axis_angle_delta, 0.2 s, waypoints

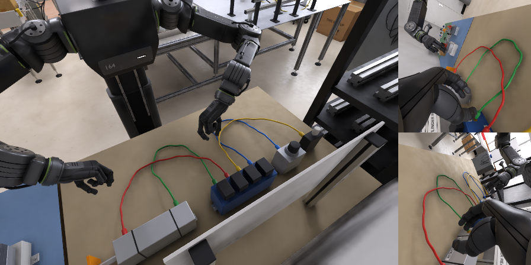R 479 -233 1003, 34 8 -94, -18 98 2, 26, tips 13 20 104, 20 59 105, 6 59 106, -8 34 55, -18 33 49. L 490 126 1003, 38 -9 -92, 14 99 -4, 25, tips 13 -21 104, 20 -58 105, 6 -58 105, -8 -34 55, -18 -33 50. Base. Camera 830 -106 1505, -57 31 -77, 52 86 -4

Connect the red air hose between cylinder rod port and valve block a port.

right position: -0.7 0.0 0.4; rotation: 0.37 0.88 0.30 0.5; gripper: 2.6; thumb: 0.0 0.0 0.0; index: 0.0 0.0 0.0; middle: 0.0 0.0 0.0; ring: 0.0 0.0 0.0; little: 0.1 0.0 0.0
left position: -0.7 0.0 0.3; rotation: -0.23 0.91 -0.33 0.5; gripper: 2.5; thumb: 0.0 0.0 0.0; index: 0.0 0.0 0.0; middle: 0.0 -0.1 0.0; ring: 0.0 0.0 0.0; little: 0.0 0.0 0.0
base: 0.0 0.0 0.0
